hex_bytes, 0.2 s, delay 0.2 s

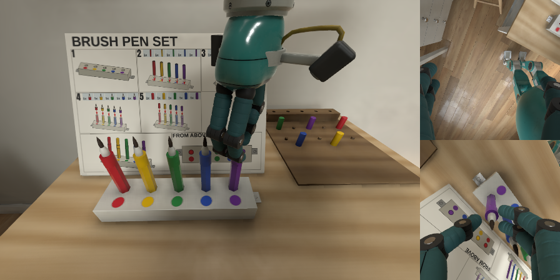R 43 140 180, 1 100 0, -57 0 -82, 21, tips 0 -19 146, 12 18 147, -12 18 147. L -410 -141 -46, 0 100 0, 91 -1 41, 126, tips 0 75 145, 12 -74 147, -12 -74 147. Base. Head -24 37. Camera 277, 0 60 80, 100 0 0

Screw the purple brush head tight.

7F58047FE7F27ED2D3D5B800800800800800800800800800800800800800800800000800800800800800800800800800800800800800800
